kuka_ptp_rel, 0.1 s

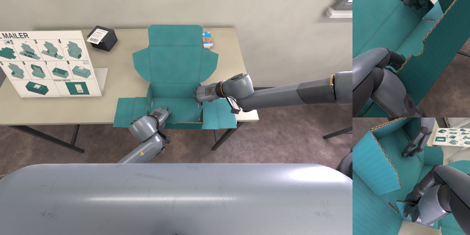R joints 64 65 -111 105 0 2 34, 487 -119 857, 36 2 -93, -1 100 1, 0, tips 15 37 123, 24 50 125, 6 51 123, -13 51 120. L joints -13 26 -48 116 -14 -55 35, 383 59 817, 3 0 -100, -93 36 -3, 96, tips 17 9 122, 29 -106 124, 6 -107 125, -18 -107 121. Torso joints 753. Base. Head 0 65. Camera 106 0 1485, 42 0 -91, 0 -100 0

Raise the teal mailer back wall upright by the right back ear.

R: PTP_REL {A1 -4.47, A2 0.47, A3 3.73, A4 0.70, A5 -2.21, A6 -1.94, A7 -1.48}
R: SET_thumb({thumb_x 1.8, thumb_y 1.0, thumb_z -0.5})
